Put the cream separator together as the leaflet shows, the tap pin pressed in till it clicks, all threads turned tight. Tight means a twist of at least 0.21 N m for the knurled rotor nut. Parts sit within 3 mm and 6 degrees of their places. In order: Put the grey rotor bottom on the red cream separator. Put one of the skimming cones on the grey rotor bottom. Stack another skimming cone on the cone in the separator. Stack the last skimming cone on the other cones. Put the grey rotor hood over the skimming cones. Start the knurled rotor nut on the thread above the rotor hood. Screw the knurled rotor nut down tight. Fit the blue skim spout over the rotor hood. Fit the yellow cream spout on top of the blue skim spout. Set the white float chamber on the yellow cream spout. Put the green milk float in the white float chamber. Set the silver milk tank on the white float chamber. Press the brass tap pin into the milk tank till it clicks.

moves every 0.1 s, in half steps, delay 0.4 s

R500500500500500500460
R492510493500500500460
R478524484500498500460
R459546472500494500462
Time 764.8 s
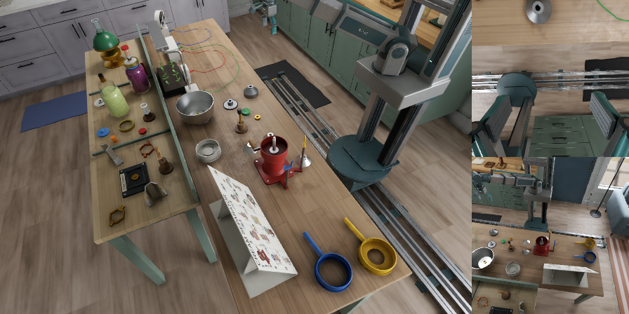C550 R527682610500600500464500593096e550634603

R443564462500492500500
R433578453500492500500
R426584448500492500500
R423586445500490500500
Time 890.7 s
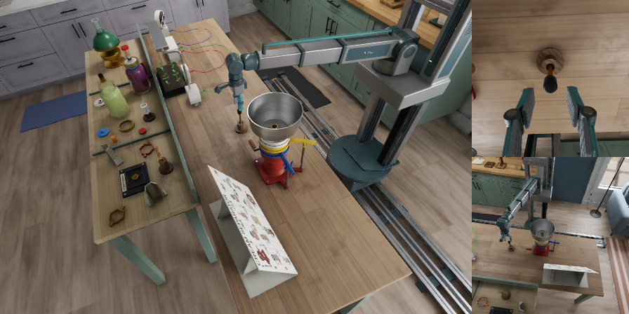C550 R483725516500600500464500593042e507671522

R500552500
R500532500
R500516500
hold
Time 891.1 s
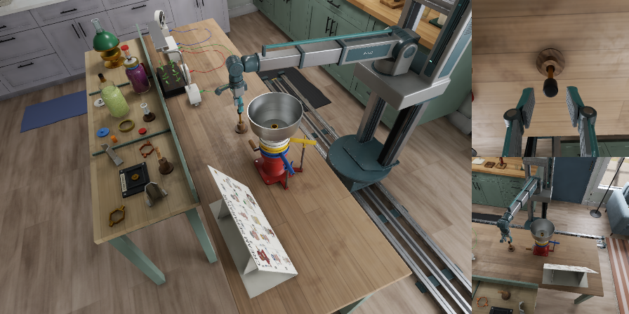C550 R483730516500600500464500593042e507674522

R500500500500500500460
R500500500500500500460
R500500500500500500460
R500500500500500500464
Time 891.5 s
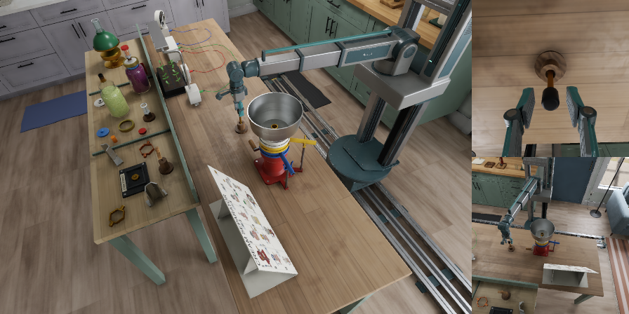C550 R483735516500600500464500593042e507680522

hold
hold
hold
hold
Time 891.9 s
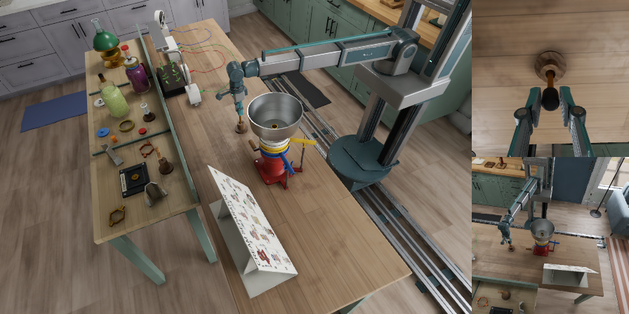C550 R483735516500600500464500593024e507680522

R500478500
R500454500
R500432500
R500420500
R501404498
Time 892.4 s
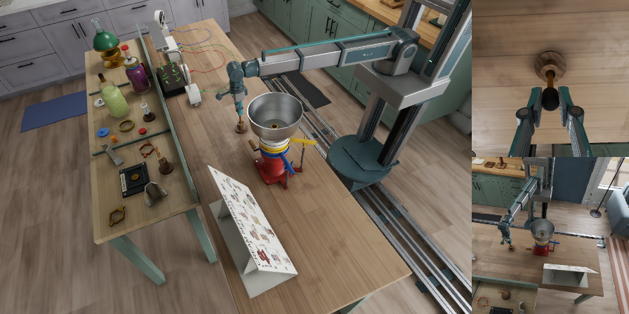C550 R483735516500600500464500593021e507680522

R501390496
R504376493
R508370488
R510366482499500502500
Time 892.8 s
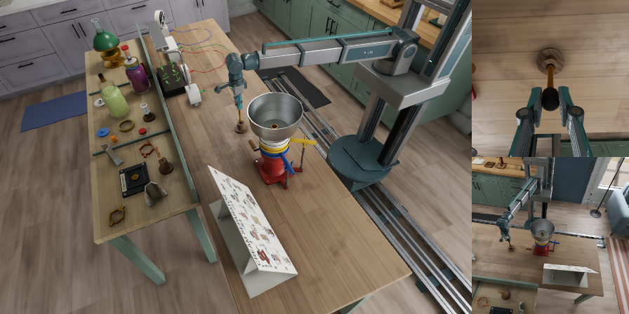C550 R483724516500600500464500593021e507671522

R512366477
R516368470
R520370465499500502500
R526376454
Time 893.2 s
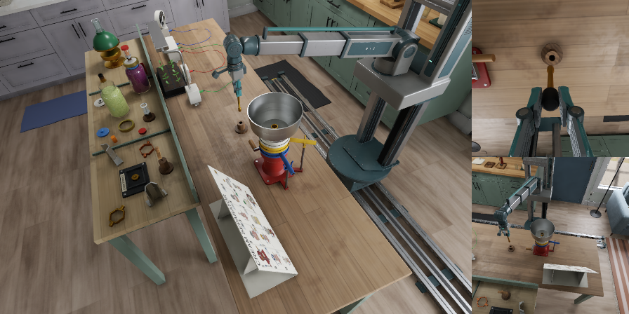C550 R483702515500600500464500593021e507653521

R529380444497500503500
R535386433497500503500
R539394426497500503500
R547404416497500503500
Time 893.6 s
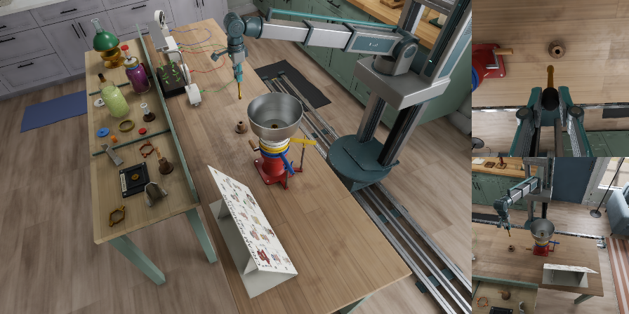C550 R486678509498600500464500593021e510632517

R550416407496500505500
R555426398494500504500
R557434392494500504500
R559442391496500505500
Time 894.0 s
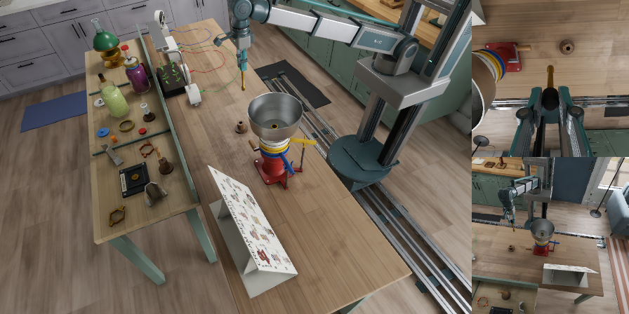C550 R493658498496600498464500593021e515614508

R560452389496500505500
R563468386
R562490383
R558526393501500498500
